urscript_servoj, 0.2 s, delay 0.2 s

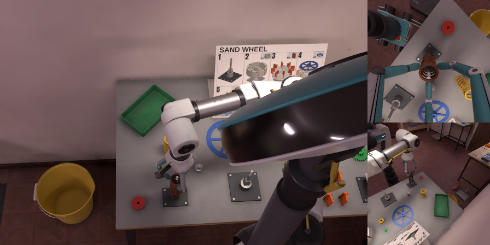R joints 103 31 -88 117 -80 93 -85, 373 -21 169, 0 0 -100, 99 -16 0, 41, tips 0 -27 199, 23 13 199, -24 14 199. Torso joints 313. Base. Camera -70 229 1415, 44 -25 -87, -40 -91 6
servoj([1.8006, 0.5468, -1.5297, 2.0453, -1.3926, 1.6208, -1.4797])
rq_move(194)
set_thumb([0.000, -0.027, 0.199])
set_index([0.023, 0.013, 0.199])
set_middle([-0.024, 0.014, 0.199])
set_torso([0.313])
set_base([0.000, 0.000, 0.0000])

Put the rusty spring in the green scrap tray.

servoj([1.8079, 0.5465, -1.5234, 2.0445, -1.3827, 1.6269, -1.4786])
rq_move(220)
set_thumb([0.000, -0.019, 0.198])
set_index([0.012, 0.007, 0.197])
set_middle([-0.012, 0.007, 0.197])
